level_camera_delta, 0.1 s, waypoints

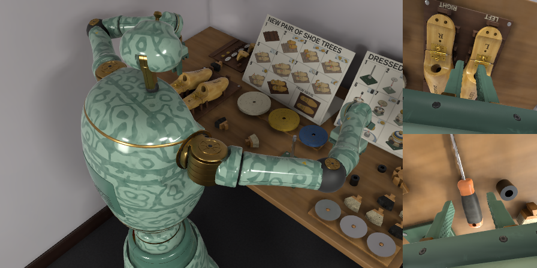R 416 1079 918, -4 100 -4, 67 -1 -75, 53. L -154 961 1326, 0 100 0, -71 0 71, 21. Base. Camera 1982, -4 71 71, 100 6 0

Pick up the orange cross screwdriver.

R497508499499499500500 L500500500499499500500 B500500500
